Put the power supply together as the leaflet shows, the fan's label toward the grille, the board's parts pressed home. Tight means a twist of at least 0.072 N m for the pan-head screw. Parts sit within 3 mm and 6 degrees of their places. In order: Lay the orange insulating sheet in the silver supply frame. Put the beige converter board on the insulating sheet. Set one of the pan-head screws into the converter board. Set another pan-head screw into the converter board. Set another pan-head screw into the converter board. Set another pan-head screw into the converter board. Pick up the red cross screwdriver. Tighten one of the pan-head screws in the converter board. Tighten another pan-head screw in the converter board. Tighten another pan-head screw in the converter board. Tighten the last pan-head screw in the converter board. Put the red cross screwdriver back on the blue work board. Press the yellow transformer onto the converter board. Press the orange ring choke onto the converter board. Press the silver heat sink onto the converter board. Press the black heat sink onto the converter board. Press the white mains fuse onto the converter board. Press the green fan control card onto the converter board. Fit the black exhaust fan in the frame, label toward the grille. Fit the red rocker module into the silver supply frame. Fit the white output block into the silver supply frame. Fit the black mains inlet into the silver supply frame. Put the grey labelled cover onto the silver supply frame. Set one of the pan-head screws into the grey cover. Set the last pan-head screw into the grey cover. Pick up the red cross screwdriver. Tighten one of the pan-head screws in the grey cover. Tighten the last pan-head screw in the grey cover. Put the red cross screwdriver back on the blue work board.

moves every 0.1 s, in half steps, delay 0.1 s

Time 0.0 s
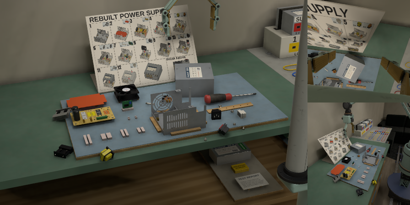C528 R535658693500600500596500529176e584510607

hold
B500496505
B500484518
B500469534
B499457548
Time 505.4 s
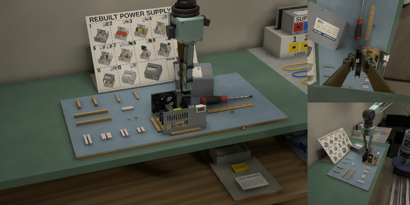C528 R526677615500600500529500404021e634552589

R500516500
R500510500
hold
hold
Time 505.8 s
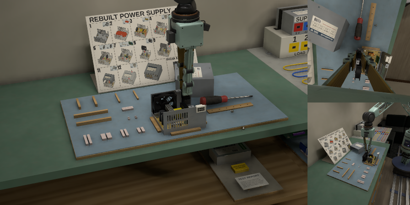C528 R526679615500600500529500404021e633553589

R500502500500500500510
R500502500500500500508
hold
hold
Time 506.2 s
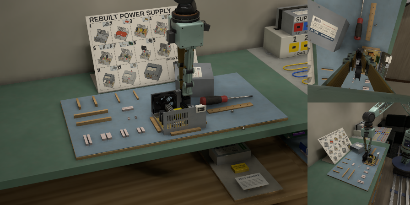C528 R526680615500600500529500404032e633553589

hold
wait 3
R500496500
R500488500
R500474500
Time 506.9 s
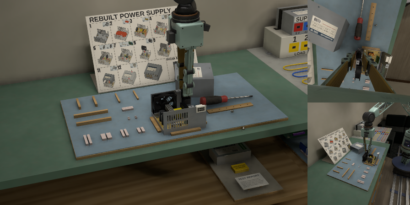C528 R526679615500600500529500404029e634552589

R500464500500496500500
R501468506500478500500
R504478516499458498500
R505488525499446498500
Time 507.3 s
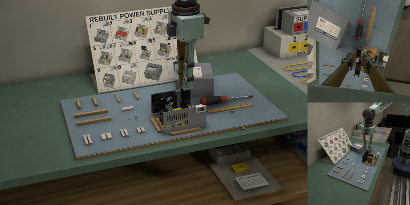C528 R526673616500600500540500408030e635550589

R505496529500440500527
R506500531500438500500
R507502533500440500540
R506504535500440500540
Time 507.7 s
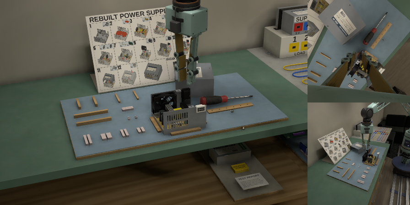C528 R527672622500600499576500435029e636551593

R507504537500440500540
R507506537502440499540
R507506537502438499540
R507506537500438500540
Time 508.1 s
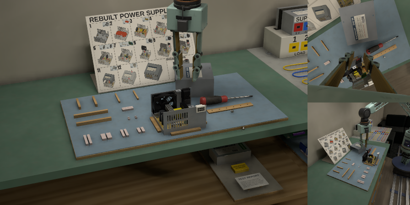C528 R529673630501600500597499477055e636552598

R508508539500440500540
R507508537501440502540
R507510537501440502540
R508508539502440499540
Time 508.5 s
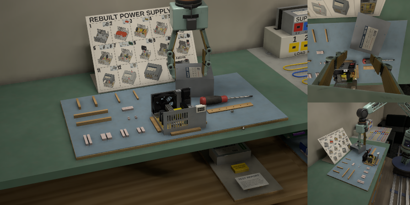C528 R531674639500600500597500524113e637554602

R507508537502440499540
R507510537500440500534
R508510539500440500500
R507510537501440502500
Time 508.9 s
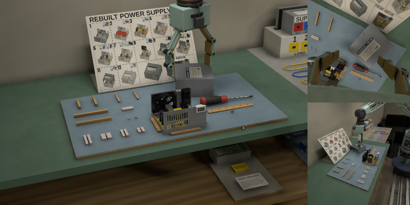C528 R532676647501600500576500565168e637556607

R505510534501440502500
R507510533502440499500
R506514531502440499500
R506514527500444500500
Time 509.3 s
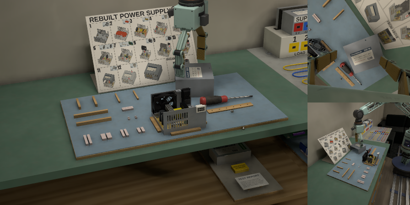C528 R534679655501600500538500592168e637559611

R504512523501448502500
R502510515501462502500
R502504508502476499500
R501502506502490499500
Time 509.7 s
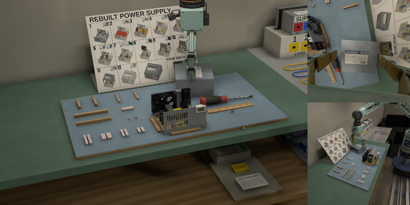C528 R534681659500600500504500600168e637560614

hold
hold
R500500500500500500500
hold
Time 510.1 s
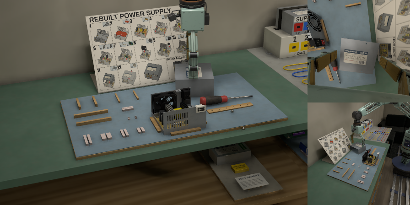C528 R535681659500600500501500600168e637560614

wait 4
R506496499
R511496499
R511512499
R506534499
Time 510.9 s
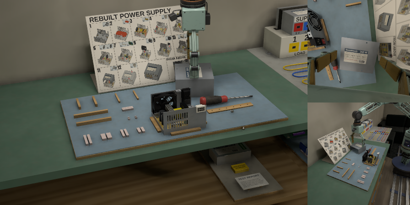C528 R536681659500600500501500600168e638559614

R503544501
R502534499
R500518500
hold
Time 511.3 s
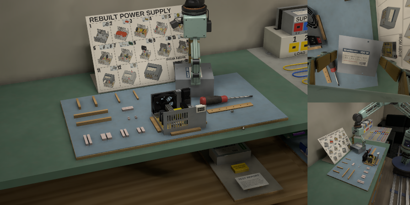C528 R537689659500600500501500600168e637561614

hold
R500500500500500500473
hold
hold
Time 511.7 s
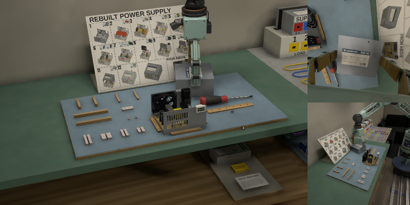C528 R537689659500600500501500600164e637561614

hold
hold
hold
hold
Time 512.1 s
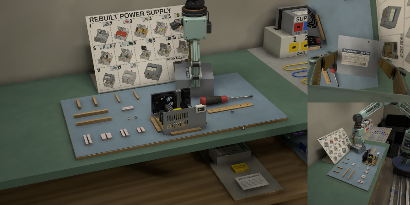C528 R537689659500600500501500600149e637561614

hold
R500496500
R500488500500502500500
R499462494500506500500
R497436486500512500500
R490414466500524500500
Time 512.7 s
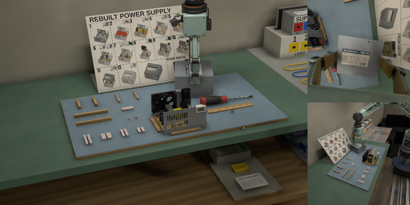C528 R536681658500600500507500600149e638558613

R484412444500536500500
R478422421499544498500
R473438407499548498500
R469462400499550498500
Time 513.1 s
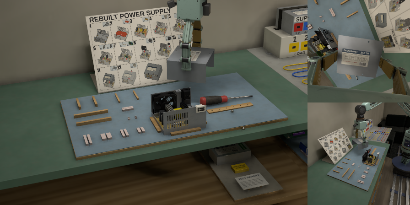C528 R532665642500600501538500592149e639550603

R469472393499552498500
R468488392498554501500
R467496390498554501500
R468504392498554501500
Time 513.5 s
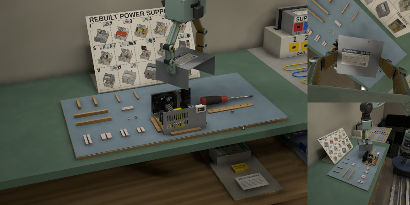C528 R525661618500600501573499569149e636548589

R470510395498554501500
R474514409498552501500
R477514428498546501500
R487516457497530502500
